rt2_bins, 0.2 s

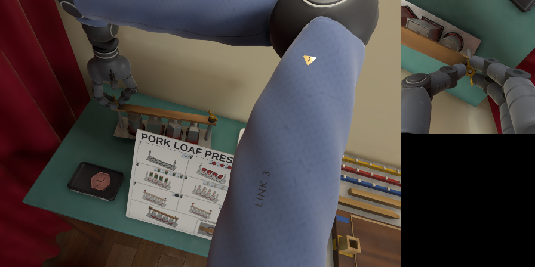R 761 71 985, 0 0 -100, -45 89 1, 5, tips 0 -14 175, 15 10 177, -15 16 178. Base. Camera 284 -190 1608, 56 -2 -83, 16 -98 13

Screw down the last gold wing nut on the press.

0 126 128 128 129 128 140 255 128 128 128 128 128 128 128 128 128 128 128 128
